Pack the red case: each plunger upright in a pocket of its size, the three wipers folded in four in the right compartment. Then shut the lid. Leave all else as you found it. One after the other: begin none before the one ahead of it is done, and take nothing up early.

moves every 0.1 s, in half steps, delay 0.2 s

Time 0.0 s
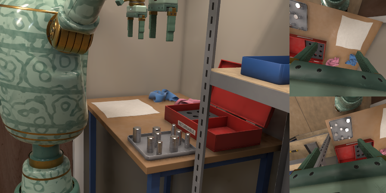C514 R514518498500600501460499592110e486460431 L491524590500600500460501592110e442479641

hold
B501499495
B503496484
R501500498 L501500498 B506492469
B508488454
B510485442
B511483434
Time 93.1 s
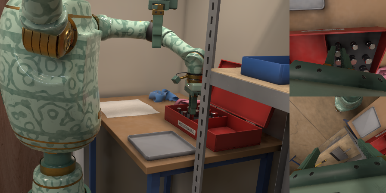C514 R508518446501600501502499600110e455459396 L554594557501600499486501599017e510517610

hold
L500502500
L500506500
L498508499
L498508499
L500510500
L500510500
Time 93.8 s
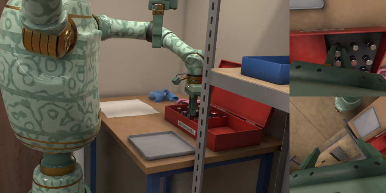C514 R508518446501600501502499600110e455459396 L554596557500600499486501599017e510518610

L498510499
L498510499
L500510500
L500510500
L500508500
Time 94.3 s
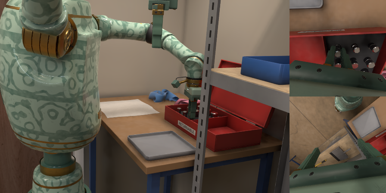C514 R508518446501600501502499600110e455459396 L554599557501600499486501599017e511520609

L498508499
L498508499
L499506502
hold
hold
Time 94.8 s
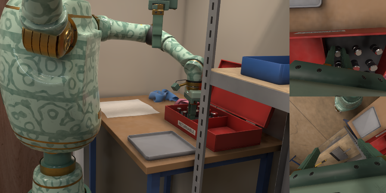C514 R508518446501600501502499600110e455459396 L554602557501600499486501599017e511521609

hold
L498502499502500501511
hold
hold
hold
hold
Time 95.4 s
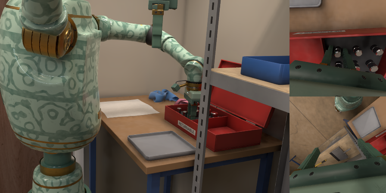C514 R508518446501600501502499600110e455459396 L554602557500600500486500599028e511521608

hold
L500484500
L500466500
L500448500
L501438498500500500516
L507440488500504500500
L512446477500510500500
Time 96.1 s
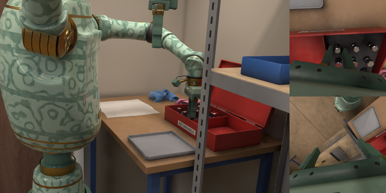C514 R508518446501600501502499600110e455459396 L554596557500600500486500599028e511518610

L520456463500516500500
L525462452500520500500
L521472457500518500500
L515480469500512500500
L508490486500506500500
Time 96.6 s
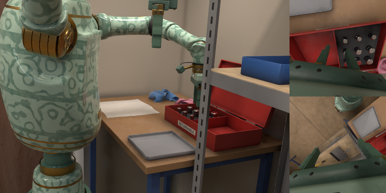C514 R508518446501600501502499600110e455459396 L558582549501600500497500600044e514510604

L502496496
hold
hold
hold
R499498497500502500500
R498498490501504498500
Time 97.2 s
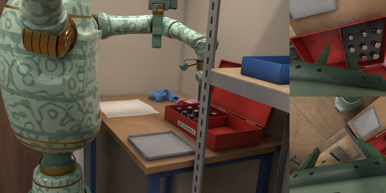C514 R508518446501600501502499600110e455459396 L560580545500600500503500600044e515509600

R498498480503510497500
R498498469506516496500e474516480
R496500459507520494500e463520474
R494502452509522495500e459528468
R491506449510524496500e457538464
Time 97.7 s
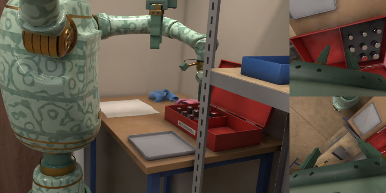C514 R508518440503600504512496599110e451462393 L560580545500600500503500600044e515509600

R490514448515528495500e454550461
R489522450517528496500e455560457
R488528456520526498500e461570458
R490538467524524499500
R493546482525520502500
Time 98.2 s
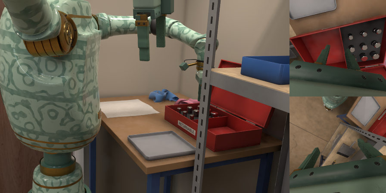C514 R506521427510598516534481592110e439474383 L560580545500600500503500600044e515509600

R498550499524516504500e498592469
R503554519524510504500e513594475
R508554538524502506500e535598480
R511550557521496507500e554592486
R513544571515490506500e571584495
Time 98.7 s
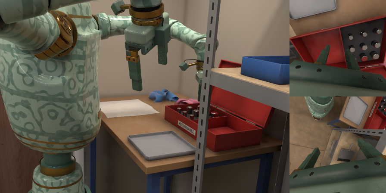C514 R506535426511592538548461579110e436499373 L560580545500600500503500600044e515509600

R512540583510484507500e585572505
R509532591504480506500e595550516
R505524591498476504500e600530525
R499520589493474501500e598512531
R495518583487474499500e595494536
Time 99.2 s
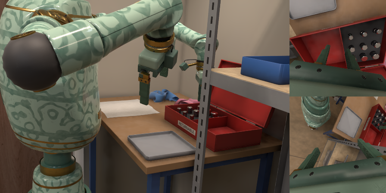C514 R509546447499588548540456581110e456520373 L560580545500600500503500600044e515509600

R493516573482476497500e591480541
R490514559478478495500e583466546
R489514545474480494500e572458546
R490514535475482492500e560450547
R492512525475484492500e549450543
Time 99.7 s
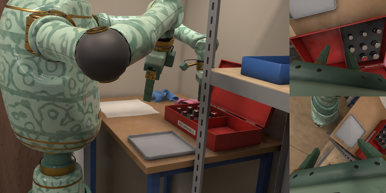C514 R507551467491594532519471594110e482517384 L560580545500600500503500600044e515509600

R495510513476488490500e539450542
R497510507476490490500e532452537
R499508502480492491500e524460532
R500506500483494493500e518470523
R499502497489496495500
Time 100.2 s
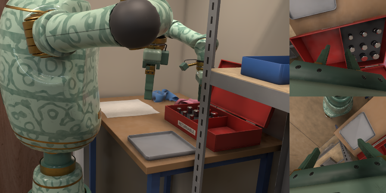C514 R506554472497600508505493600110e495504395 L560580545500600500503500600044e515509600

R499500497493498497500
hold
hold
hold
B498502506
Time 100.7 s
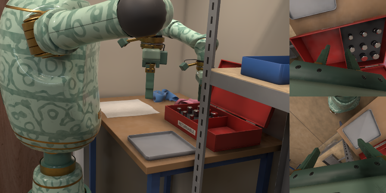C514 R506555472500600500503500600110e498499400 L560580545500600500503500600044e515509600

B495507520
B491513535
R497498507 B487518549
B484522560
B481525568
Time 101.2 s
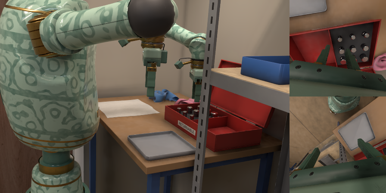C514 R506555481500600500495500600110e502499407 L554580558500600500495500600044e508509607

L498498499 B480525570
B481524568
B483523563
B486519553
B489515540
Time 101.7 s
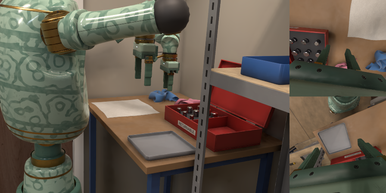C514 R500555515500600500471500596110e515499440 L528580601501600500470500596044e472509636

B493509525
hold
hold
hold
hold
